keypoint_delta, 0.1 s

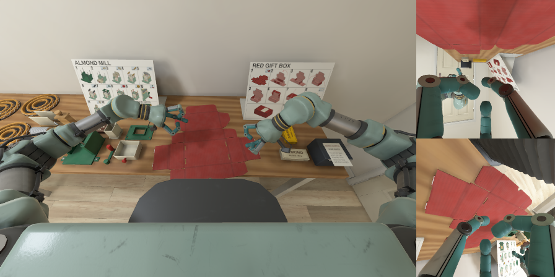R 169 497 311, -47 88 0, -87 -46 -17, 9, tips 0 0 146, 17 9 109, -16 9 109. L -102 459 413, 86 48 16, -39 43 81, 9, tips 0 0 147, 16 -9 109, -17 -9 109. Base. Head 0 55. Camera 617, 0 82 57, 100 0 0

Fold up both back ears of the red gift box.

R500500500496498499504502500t500500500i500500500m500500500 L489493496477538478487526479t500500500i500500500m500500500 B500500500
